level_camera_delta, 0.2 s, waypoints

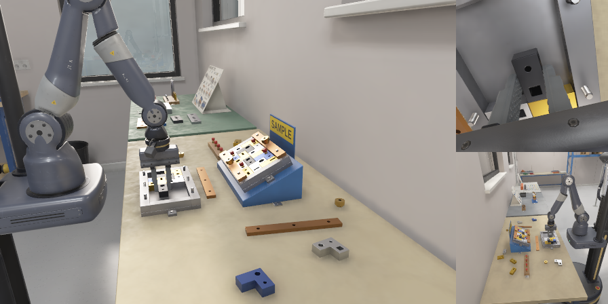R -210 421 938, 1 100 0, -97 1 -25, 27. Base. Camera 457, -1 32 95, 100 3 0

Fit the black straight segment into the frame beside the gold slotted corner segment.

R500499500501500500473
